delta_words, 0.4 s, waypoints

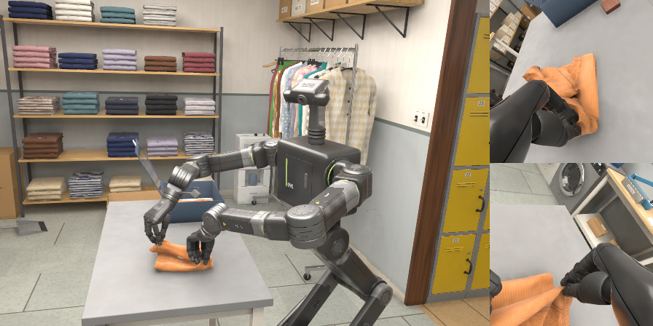R -264 618 1263, 0 100 0, -67 0 -74, 0, tips 13 42 126, 22 50 126, 2 51 127, -13 47 122, -28 49 109. L -113 678 1255, 0 100 0, 57 0 -82, 0, tips 14 -37 125, 19 -52 126, 4 -52 125, -12 -47 122, -27 -49 109. Base. Camera 713, 1 26 97, 100 -4 0

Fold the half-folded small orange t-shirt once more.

R left 2 down 5 near 3 tipaway 0t506534484i496481492m503489494r500500500l501500500 L right 1 down 1 tipaway 0t505467484i500519492m501509496r500500500l500499500 B500500500
